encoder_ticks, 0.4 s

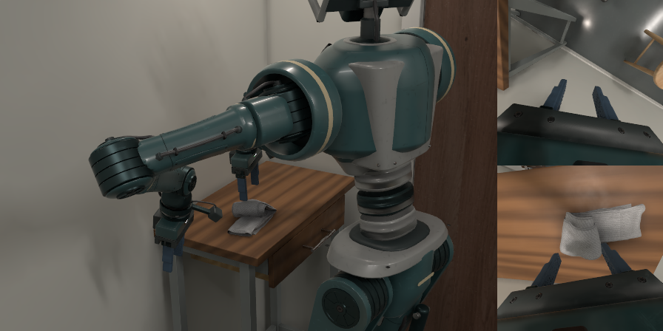R joints 55 23 -72 88 51 -96 37, 473 -109 884, 7 -13 -99, -37 92 -14, 76. L joints 70 74 -107 129 49 -60 95, 333 284 882, 21 -3 -98, -45 88 -13, 50. Torso joints 479. Base. Camera -692 1090 1590, 65 -67 -36, -72 -69 -3
2675,2310,1229,3055,2630,956,2472,76,2840,2892,835,3517,2609,1370,3128,50,479,0,0,2048

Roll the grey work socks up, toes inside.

2605,2410,1352,2961,2837,1107,2294,76,2841,2892,835,3516,2610,1370,3127,50,479,0,0,2048
